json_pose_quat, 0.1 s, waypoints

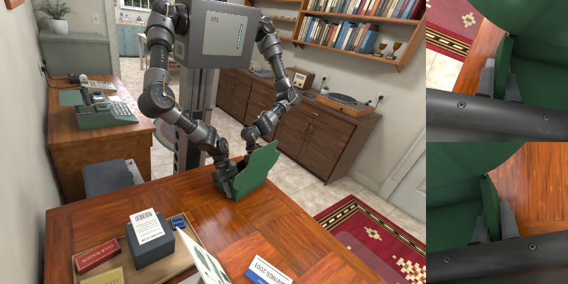R 527 -112 23, 55 13 -82, 23 -97 0, 12. L 477 92 22, 54 13 -83, 24 -97 0, 9. Base. Camera 1027 -567 668, -72 47 -52, 48 87 13
{"right": {"position": [0.527, -0.112, 0.023], "rotation": [0.034, -0.948, -0.110, -0.296], "gripper": 0.012}, "left": {"position": [0.477, 0.092, 0.022], "rotation": [0.034, -0.950, -0.115, -0.289], "gripper": 0.009}, "base": [0.000, 0.000, 0.000]}

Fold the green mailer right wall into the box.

{"right": {"position": [0.525, -0.113, 0.012], "rotation": [0.034, -0.948, -0.108, -0.297], "gripper": 0.013}, "left": {"position": [0.477, 0.092, 0.019], "rotation": [0.036, -0.947, -0.108, -0.299], "gripper": 0.006}, "base": [0.000, 0.000, 0.001]}
